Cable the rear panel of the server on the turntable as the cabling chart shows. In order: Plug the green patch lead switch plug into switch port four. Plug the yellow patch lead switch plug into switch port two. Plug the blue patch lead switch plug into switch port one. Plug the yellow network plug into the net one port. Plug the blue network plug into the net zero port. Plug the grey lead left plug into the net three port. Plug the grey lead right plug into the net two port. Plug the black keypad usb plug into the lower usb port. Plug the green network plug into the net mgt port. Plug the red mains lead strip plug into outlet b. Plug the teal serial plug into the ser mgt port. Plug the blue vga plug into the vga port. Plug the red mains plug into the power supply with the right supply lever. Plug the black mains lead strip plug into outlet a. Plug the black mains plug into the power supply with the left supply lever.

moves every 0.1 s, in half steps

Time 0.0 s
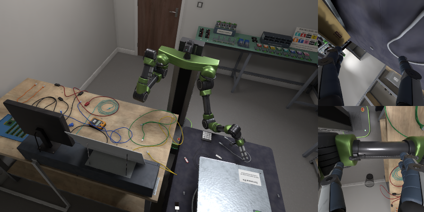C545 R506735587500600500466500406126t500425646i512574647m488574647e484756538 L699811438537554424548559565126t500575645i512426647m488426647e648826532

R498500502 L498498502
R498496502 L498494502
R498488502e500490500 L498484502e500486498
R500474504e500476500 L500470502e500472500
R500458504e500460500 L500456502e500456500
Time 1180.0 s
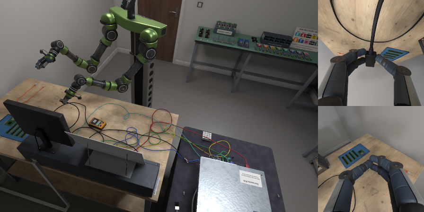C545 R278724566430550449442500581000t500496644i512505646m488504646e358761635 L337764513439579506496504400019t500518644i512481646m488481646e441756566

L553464375496434521500t500470484i500527488m500528487
L561468378492434519500
L570470379490436517500
L579474386492438515500
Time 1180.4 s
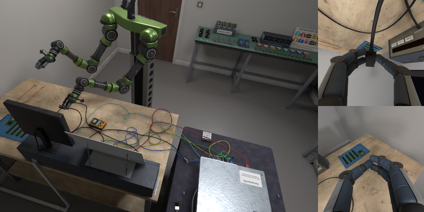C545 R278724566430550449442500581000t500496644i512505646m488504646e358761635 L346759493433572480530502405019t500518644i512481646m488481646e444757563

L587480388492440513500
L596488395493442511500
L601492403493444509500t500472486i500525489m500526489
L595496420495450505500t500478490i500521491m500522491
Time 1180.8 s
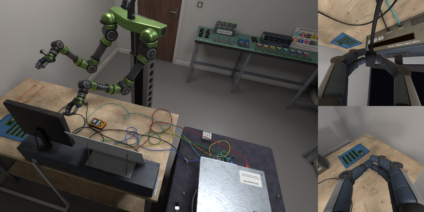C545 R278724566430550449442500581000t500496644i512505646m488504646e358761635 L361757476439567458558502418019t500518644i512481646m488481646e447758560

L581500438496460502500t500479491i500520492m500521492
L556500463498474500500t500477490i500521491m500522491
L532500480t500479491i500520492m500521492
hold
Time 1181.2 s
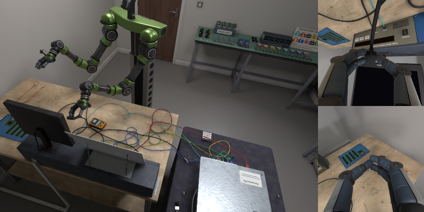C545 R278724566430550449442500581000t500496644i512505646m488504646e358761635 L369758470445566449569501427020t500518645i512481646m488481646e449759559

hold
hold
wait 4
B499502500
B497506500
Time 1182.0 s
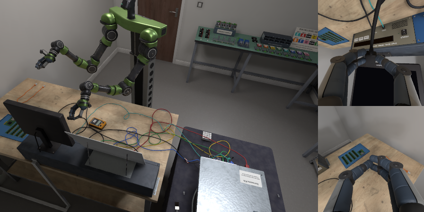C545 R278725566430550449442500581000t500496644i512505646m488504646e358761635 L369758470446566449569501428020t500518645i512481646m488481646e450759559

B493513500
B490521500
B486528500
B483535500
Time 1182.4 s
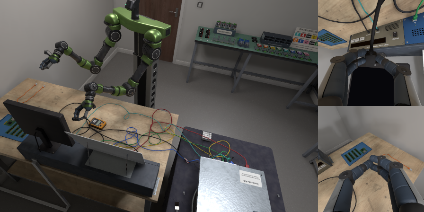C545 R289724564430550449442500581000t500496644i512505646m488504646e367761633 L380758468445566449569501428020t500518645i512481646m488481646e459759557

B480541500
B478546500
B475551500
B473555500
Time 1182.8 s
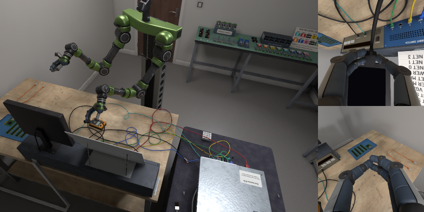C545 R311725559430550449442500581000t500496644i512505646m488504646e388761629 L403758463446566449569501428020t500518645i512481646m488481646e480759553

B471558500
B470561500
B468564500
B468565500
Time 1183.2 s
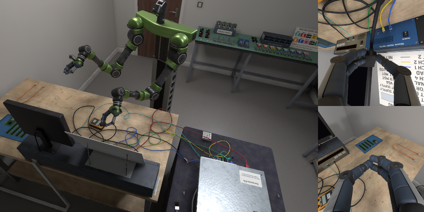C545 R340724554430550449442500581000t500496644i512505646m488504646e417761624 L432758458445566449569501428020t500518645i512481646m488481646e508759548

B468565500
B469564500
B469563500
B470561500
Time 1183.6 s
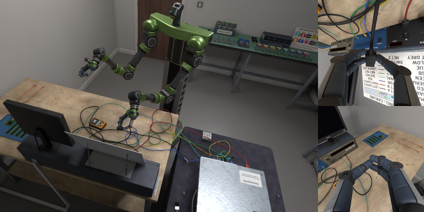C545 R371724548430550450442500581000t500496644i512505646m488504646e447761618 L462758452445566449569501428020t500518645i512481646m488481646e538759542

B471558500
B473554500
B476549500
B478544500
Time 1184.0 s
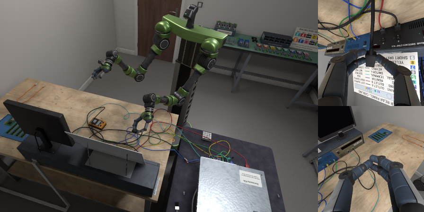C545 R396724544429550450442500581000t500496644i512505646m488504646e473761613 L487758448445566449569501428020t500518645i512481646m488482646e564759537

B481539500
B484533500
B487526500
Lt500478491i500522491m500522491 B490519500
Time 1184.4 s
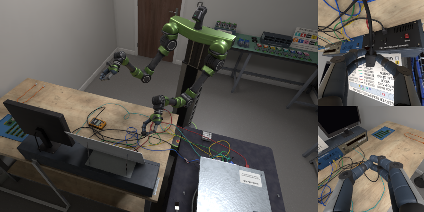C545 R410724541429550450442499581000t500496644i512505646m488504646e489761610 L502758445445566449569501428020t500518645i512481646m488482646e580759534

Lt500475488i500524489m500524489 B494512500
Lt500471486i500526487m500527488
Lt500470484i500527486m500527487
Li500527487
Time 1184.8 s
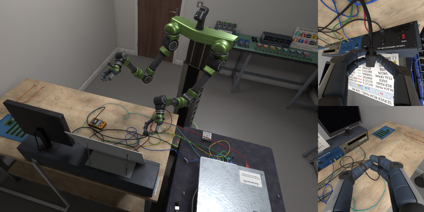C545 R412724541430550450442500581000t500496644i512505646m488504646e492761610 L503758444445566449569501428019t500518645i512482646m488482646e584759534

hold
hold
hold
hold
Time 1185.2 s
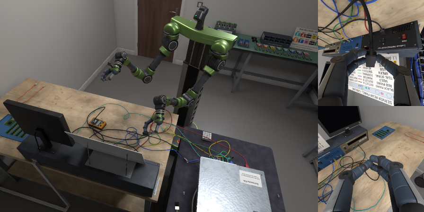C545 R412724541430550449442500581000t500496644i512505646m488504646e492761610 L504758445445566449569501428019t500518645i512482646m488482646e584759534

hold
hold
hold
hold
hold
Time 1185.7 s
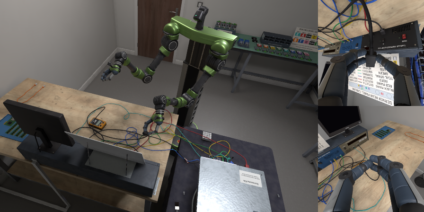C545 R412724541430550450442500581000t500496644i512505646m488504646e492761610 L503758445445566449569501428019t500518645i512482646m488482646e584759534

B500501500
B497506500
B492517500
B487529500
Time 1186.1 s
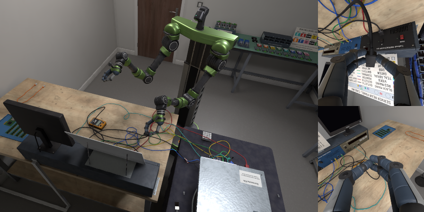C545 R415725540430550449442500581000t500496644i512505646m488504646e495761609 L507758444446566449569501428019t500518645i512482646m488482646e587759533

B483540500
B479548500
B476554500
B474558500
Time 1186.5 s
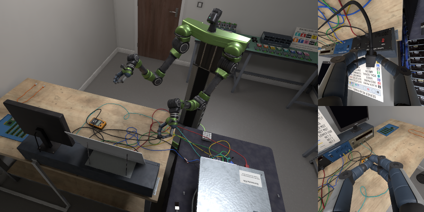C545 R437724535430550449442500581000t500496644i512505646m488504646e516761604 L528758439445566449569501428019t500518645i512482646m488482646e608759528

B474558500
B475555500
Rm500497499 B477550500
B481544500
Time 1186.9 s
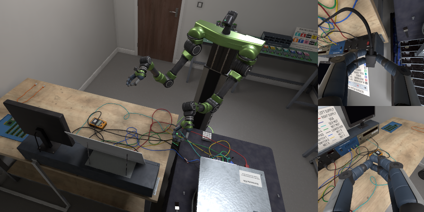C545 R465724529429550450442500581000t500496644i512505646m488504646e542761599 L556758433445566449569501428019t500518645i512482646m488482646e633759522

B485534500
B490523500
B495511500
hold
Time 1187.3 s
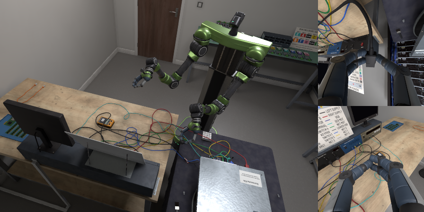C545 R474724526429550450442499581000t500496644i512505646m488504646e553761596 L565758430445566449569502428019t500518645i512482646m488482646e645758520

hold
hold
hold
Rm500498499
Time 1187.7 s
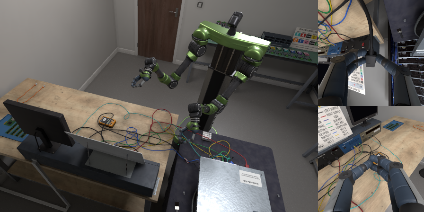C545 R472724527430550450442500581000t500496644i512505646m488504646e553761596 L564758431445566449569501428019t500518645i512482646m488482646e644759520

hold
hold
hold
hold
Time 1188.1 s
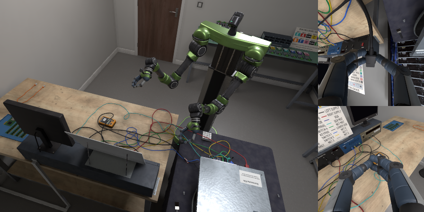C545 R473724527430550450442500581000t500496644i512505646m488504646e553761596 L564758431445566449569501428019t500518645i512482646m488482646e644759520

hold
hold
hold
R513520494502508486500t500501500i500500499m500499500
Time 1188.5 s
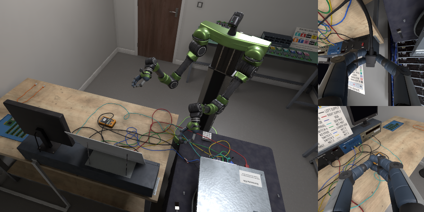C545 R473724527430550450442500581000t500496644i512505646m488504646e553761596 L564758431445566449569501428019t500518645i512482646m488482646e644759520

R521546487505518471500t500495500i500505500m500505500
R532576480506530453500t500486501i500512501m500514501
R541594475509538442500t500483501i500514501m500516501
R549606472508544435500i500511500m500513500
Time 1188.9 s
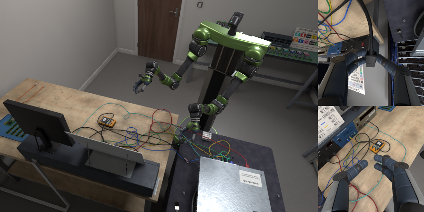C545 R477737524438568462456509589018t500482645i512517647m488517647e556762594 L564758431445566449569501428019t500518645i512482646m488482646e644759520

R553610473510546430500
R553610473510548430500i500503500
R555608475510548430500m500501500
R557610475512550432500
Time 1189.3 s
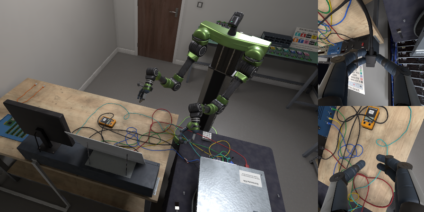C545 R486755520461590480486516598026t500478646i512521647m488521646e559762590 L564758431445566449569501428019t500518645i512482646m488482646e644759520

R560610477514552434500
R562610478516554436500 Lt500470485i500528486m500526488
R560604482519554441500
R551582488516542454500
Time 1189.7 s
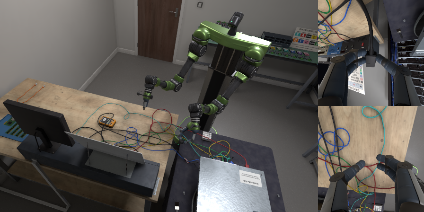C545 R495773517490599496518506598026t500478646i512521647m488521646e561762587 L564758431445566449569501428019t500518645i512482646m488482646e644759520

R537556491512530470500
R524530495
R512514499503508494500
hold
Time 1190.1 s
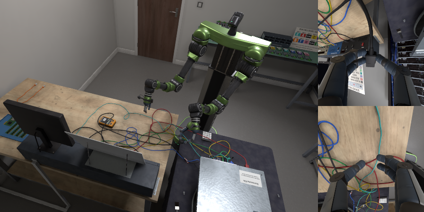C545 R499778517500600500528500596026t500478646i512521647m488521646e562761585 L564758431445566449569501428019t500518645i512482646m488482646e644759520

R504500501
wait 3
L504498501
L506498501 B501499500
L508498499 B501498500
L508498499 B501497500
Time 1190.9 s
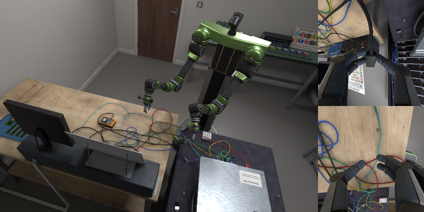C545 R499778517500600500528500596026t500478646i512521647m488521646e561761585 L564758431445566449569501428019t500518645i512482646m488482646e644759520

L510498499 B501496500
L512498501 B502496500
L516498500 B502495501
L518498498 B503495501
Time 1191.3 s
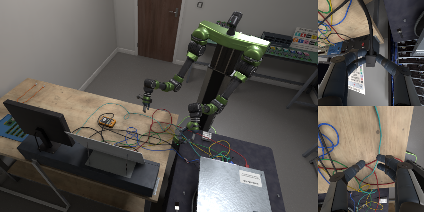C545 R497778517500600500528500596026t500478646i512521647m488521646e560761586 L564758431445566449569501428019t500518645i512482646m488482646e643759520

L520498498 B503494501
L520498498 B503493500
L522500497 B503492500
L522498497 B504492500
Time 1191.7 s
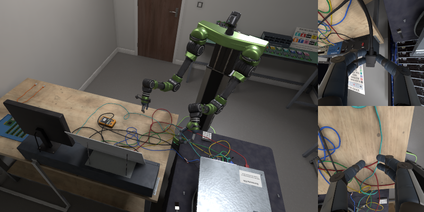C545 R494778517500600500528500596026t500478646i512521647m488521646e556761586 L564758431445566449569501428019t500518645i512482646m488482646e642760521

L524498497 B504492501
L526498495 B504491501
L530498494 B504491501
L530498496 B505490500
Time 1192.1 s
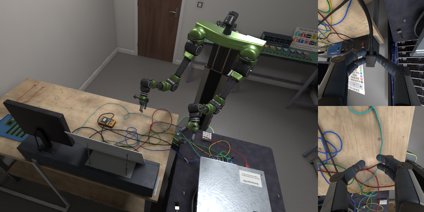C545 R490778518500600500528500596026t500478646i512521647m488521646e552761587 L564758431445566448569501428019t500518645i512482646m488482646e640761522

L532498496 B505489500
L532498496 B505489501
L532498496 B505489501
L535498494500502500500 B506488501
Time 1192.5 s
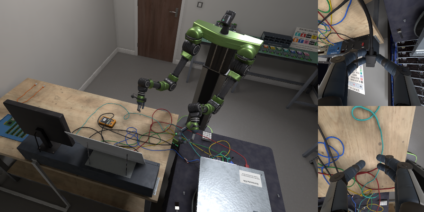C545 R485778519500600500528500596026t500478646i512521647m488521646e547761588 L563758431446566448569501428019t500518645i512482646m488482646e638763523

L537500493 B506487501
L537498493 B506487501
L538498495 B506487501
L540498495 B506486501
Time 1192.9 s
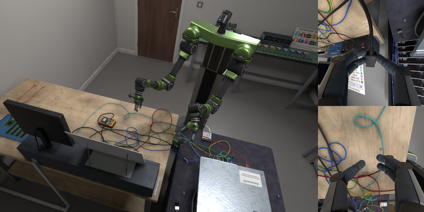C545 R479778520500600500527500596026t500478646i512521647m488521646e541761589 L563758431445566449569501428019t500518645i512482646m488482646e635764525

L539498493 B506486501
L539498493 B507486501
L541498493 B507485501
L543498493 B507484501
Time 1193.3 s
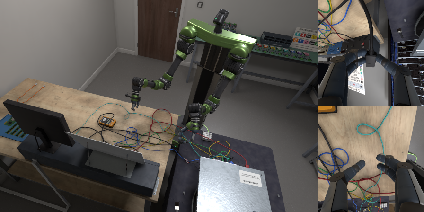C545 R473778520500600500527500596026t500478646i512521647m488521646e535761590 L563758431445566449569501428019t500518645i512482646m488482646e632766526

L544498495 B507485501
L546498494 B507485501
L545498492 B507484501
L545498492 B507484501
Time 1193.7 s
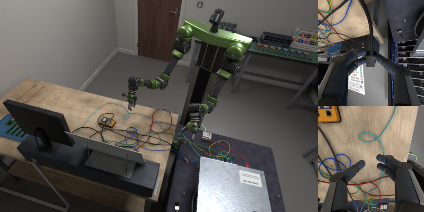C545 R466778521500600500527500596026t500478646i512521647m488521646e528761591 L563758431445566449569501428019t500518645i512482646m488482646e628767529

L545498492 B507484501
L545500492 B507484501
L545498492500502500500 B508484501
L545498492 B508484501
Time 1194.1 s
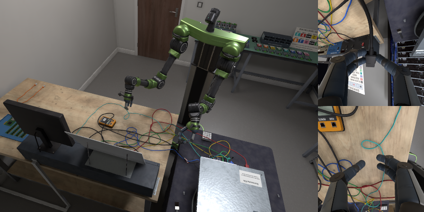C545 R459778523500600500526500596026t500478646i512521647m488521646e520761592 L563758431445566449569501428019t500518645i512482646m488482646e624768530

L547498492 B507484501
L547498492 B507484501
L548498494 B507484501
L546498494 B508484502
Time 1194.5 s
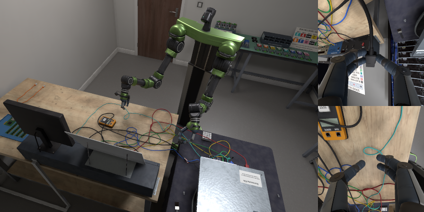C545 R452778524500600500526500597026t500478646i512521647m488521646e513761593 L563758431445566449569502428019t500518645i512482646m488482646e620769532

L545498492 B507484502
L543498493 B507484501
L545500492 B507484501
L546498494 B508484501
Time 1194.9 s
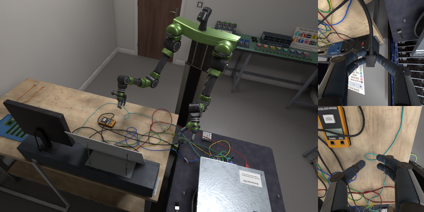C545 R445778524500600500526500597026t500478646i512521647m488521646e506761594 L564758431445566449569501428019t500518645i512482646m488482646e616770534

L544498495 B507485501
L543498493 B507485501
L543498493 B507485501
L543498493 B507485501
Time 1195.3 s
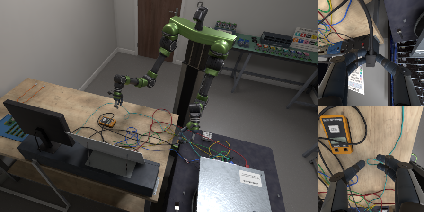C545 R438778525500600500525500597026t500478646i512521647m488521646e499761595 L564758431446566448570502428019t500518645i512482646m488482646e612771536

L540498495 B506486501
L540498495 B506487501
L540498495500502498500 B506487501
L540500495 B506487501
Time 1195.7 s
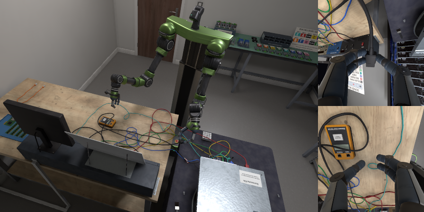C545 R432778526500600500525500597026t500478646i512521647m488521646e492761596 L564758431446566448570501428019t500518645i512482646m488482646e608771537

L536500496 B506487501
L536498496 B506488501
L534498496 B505488501
L533498494 B505488500
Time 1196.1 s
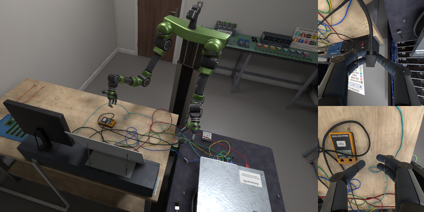C545 R427778526500600500525500597026t500478646i512521647m488521646e487761597 L564758431446567449569501428019t500518645i512482646m488482646e605772538

L532498496498500500500 B505489500
L530496496 B505490501
L530498496 B504491501
L528498497 B504491501
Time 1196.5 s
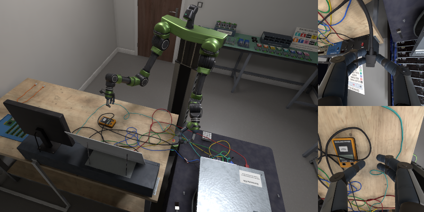C545 R422778527500600500525500597026t500478646i512521647m488521646e482761598 L564758431446566448570501428019t500518645i512482646m488482646e602772539

L526498497 B504491501
L524498497500500500500 B504492501
L522498497 B503493500
L520498498 B503493500
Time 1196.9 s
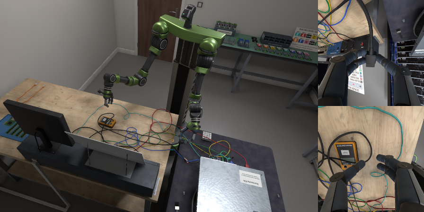C545 R418778527500600500525500597026t500478646i512521647m488521646e478761598 L564758431446566448570501428019t500518645i512482646m488482646e599772540

L520498498 B503494500
L518498500 B503495500
L516498500 B502495500
L514498500 B502495501
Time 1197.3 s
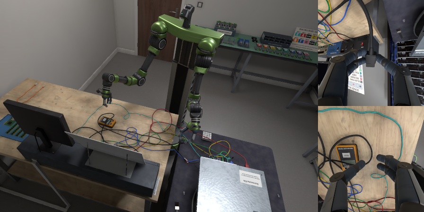C545 R416778528500600500525500597026t500478646i512521647m488521646e475761599 L564758431446566448570501428019t500518645i512482646m488482646e598772540

L512498501 B501496501
L510498501 B501497500
L510500501
B501499500
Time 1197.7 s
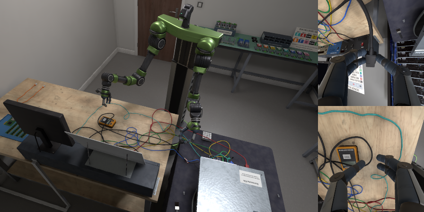C545 R414778528500600500524500597026t500478646i512521647m488521646e474761599 L565758431446566448570501428019t500518645i512482646m488482646e597772541

L506500499
hold
Li500529485m500526489
hold
hold
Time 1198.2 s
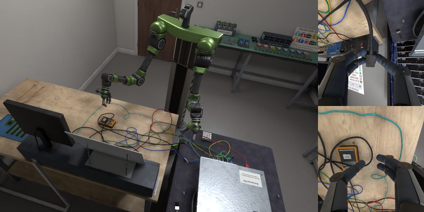C545 R414778528500600500524500597026t500478646i512521647m488521646e474761599 L565758431446566448570501428019t500518645i512482646m488482646e597772540

R506520501
R510542501
R514566502
R516576502
